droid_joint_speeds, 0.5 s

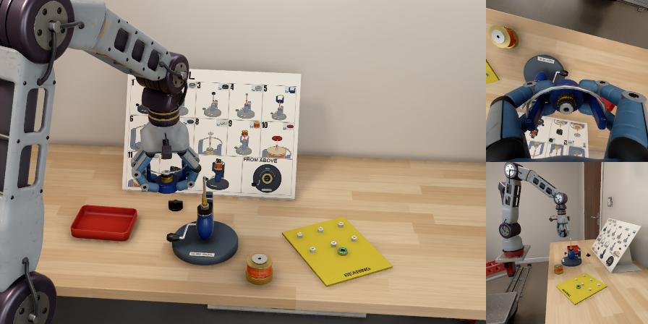R joints 24 12 115 1 53 -129, 719 -185 176, 1 1 -100, -24 97 1, 33, tips 18 -25 131, 18 24 130, -18 24 130, -18 -25 131. Torso joints 334. Camera -517 -414 952, 87 5 -50, 7 -100 1

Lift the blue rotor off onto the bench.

[-0.15, -0.03, 0.37, -0.01, -0.35, 0.48, 0.86, 0.000, 0.000, 0.000, 0.000, 0.000, 0.000, 0.000, 0.000, 0.000, 0.000, 0.000, 0.000, 0.000]
